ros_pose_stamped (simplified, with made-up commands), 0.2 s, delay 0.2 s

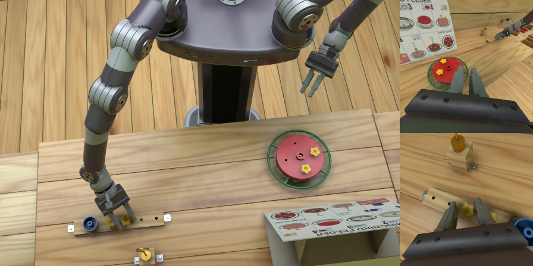R 579 -290 36, 49 42 -77, 64 -76 0, 43. L 154 265 227, 80 -40 -45, -46 -89 -1, 18. Base. Camera 945 13 1589, -41 -5 -91, -9 100 -2
right_pose: {position: {x: 0.5791, y: -0.2899, z: 0.0364}, orientation: {x: -0.883, y: -0.322, z: -0.319, w: 0.119}}
right_gripper: {position: 0.0434}
left_pose: {position: {x: 0.1543, y: 0.2647, z: 0.2271}, orientation: {x: 0.826, y: -0.203, z: 0.513, w: 0.119}}
left_gripper: {position: 0.0179}
base: {forward: 0.0000, left: 0.0000, turn_left: 0.000}

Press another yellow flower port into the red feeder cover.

right_pose: {position: {x: 0.5794, y: -0.2897, z: 0.0369}, orientation: {x: -0.883, y: -0.322, z: -0.319, w: 0.119}}
right_gripper: {position: 0.0004}
left_pose: {position: {x: 0.1544, y: 0.2645, z: 0.2271}, orientation: {x: 0.825, y: -0.204, z: 0.513, w: 0.118}}
base: {forward: -0.0002, left: -0.0001, turn_left: 0.000}
